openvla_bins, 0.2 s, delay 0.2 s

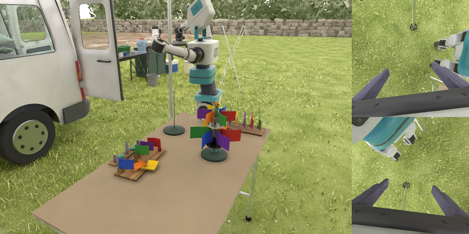R 33 -542 2357, 2 94 33, -96 11 -26, 128. L -161 -472 2133, 0 83 56, 100 -1 2, 128. Base. Camera 1527, -1 -93 -38

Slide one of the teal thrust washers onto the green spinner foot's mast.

128 128 128 128 128 128 255 128 128 127 128 128 128 255 174 131 147
